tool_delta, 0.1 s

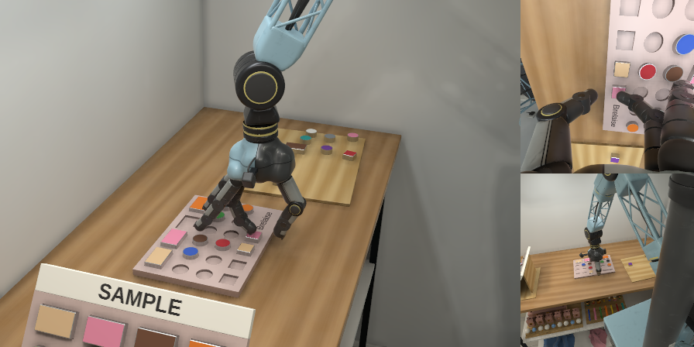R 26 647 1056, 7 100 -2, -96 7 29, 32, tips 0 -29 176, 30 114 166, 0 27 177, -30 120 160. Camera 694, 1 46 89, 100 -3 0

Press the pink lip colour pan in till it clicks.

R500499510501500500501t500500500i500507494m500500500r500504498
